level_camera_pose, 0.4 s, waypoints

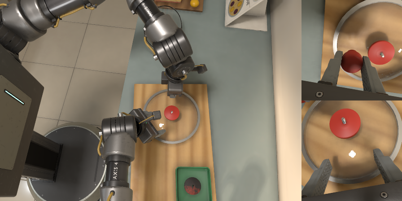R 8 848 249, 48 82 33, 57 0 -82, 72. L 71 799 358, 0 100 0, -5 0 -100, 32. Base. Camera 909, -1 93 37, 100 1 0
R502712312548582533557500418072 L518700339500600500495500400032 B500500500

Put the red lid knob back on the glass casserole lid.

R497715309547582532557500418072 L517703324500600500495500400018
